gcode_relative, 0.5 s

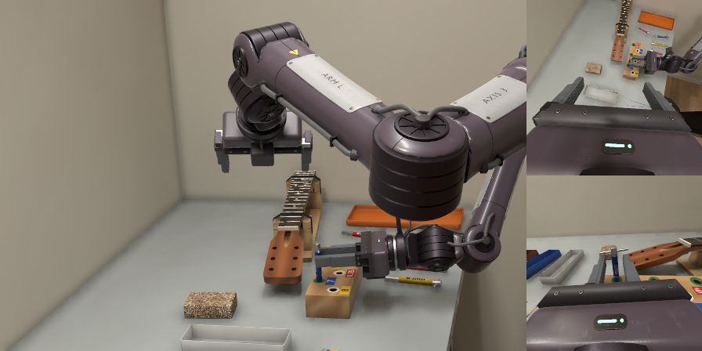R 523 -81 93, 96 29 -5, 29 -96 0, 30. L 517 159 344, 29 -67 -68, -93 -36 -5, 110. Camera -9 1330 711, 40 -87 -29, -92 -39 -7

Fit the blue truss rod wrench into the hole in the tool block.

T1 G91 G1 X-33.3 Y-11.2 Z7.4
T2 G91 G1 X0.0 Y-0.1 Z0.0
